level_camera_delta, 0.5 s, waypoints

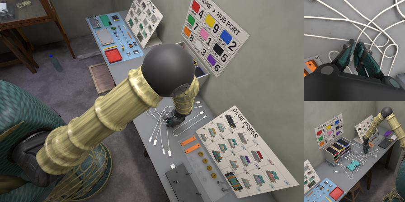R 213 919 341, -8 100 0, 11 0 99, 12. Base. Camera 943, 9 87 48, 100 -10 0

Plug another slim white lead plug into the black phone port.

R500507500500500501494 B500500500
